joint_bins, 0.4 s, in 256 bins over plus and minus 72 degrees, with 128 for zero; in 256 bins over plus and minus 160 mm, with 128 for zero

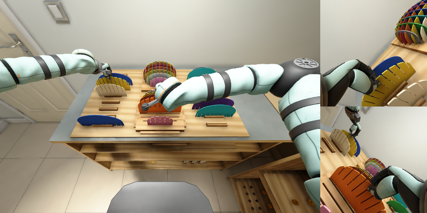R joints 93 40 -81 119 70 -100 126, 480 2 996, 20 3 -98, 97 16 20, 0, tips 15 38 101, 19 48 104, 5 46 102. L joints 90 63 -93 80 76 -46 68, 668 282 963, 12 0 -99, -99 0 -12, 0, tips 14 -36 102, 18 -45 102, 4 -45 101. Torso joints 251. Base. Head 0 45. Camera 136 1 1371, 62 0 -78, 0 -100 0

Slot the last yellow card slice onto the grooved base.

127 128 128 128 127 128 128 0 128 128 128 128 128 128 128 128 128 128 128 128 128 128 128 128 0 128 128 128 128 128 128 128 128 128 128 128 128 128 128 128
